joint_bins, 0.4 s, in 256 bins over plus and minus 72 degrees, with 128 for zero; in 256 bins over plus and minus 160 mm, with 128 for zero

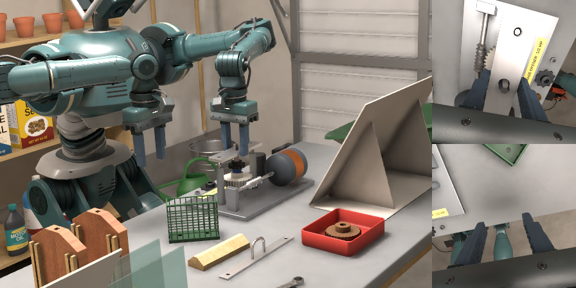R joints 109 57 -100 117 -78 90 -120, 398 -229 162, 1 1 -100, -1 -100 -1, 52. L joints 101 11 -99 83 101 -85 -19, 469 -9 132, 0 1 -100, -100 1 0, 40. Torso joints 313. Base. Camera 1487 -1333 625, -61 75 -27, 78 62 -6

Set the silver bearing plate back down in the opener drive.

128 128 128 128 128 128 128 121 126 128 127 129 127 129 129 69 128 128 128 128
